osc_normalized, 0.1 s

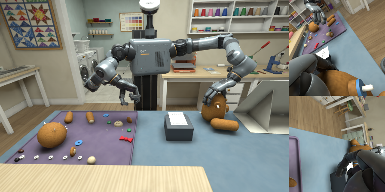R 430 -201 128, 53 12 -84, -28 96 -4, 25, tips 17 18 108, 26 74 109, 6 44 75, -13 40 66. L 496 240 121, -3 -1 -100, 8 100 -2, 95, tips 11 9 122, 28 -100 125, 6 -105 125, -17 -99 121. Base. Camera 1068 -289 469, -88 21 -42, 24 97 -2

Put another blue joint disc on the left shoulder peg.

[-0.101, -0.133, -0.033, 0.006, 0.114, -0.097, 0.48, 0.000, 0.000, 0.000, 0.000, 0.000, 0.000, 0.000, 0.000, 0.000, 0.000, 0.000, 0.000, 0.002, 0.005, 0.001, 0.003, -0.004, -0.199, -0.67, 0.000, 0.000, 0.000, 0.000, 0.000, 0.000, 0.000, 0.000, 0.000, 0.000, 0.000, 0.000, 0.000, 0.000, 0.000]
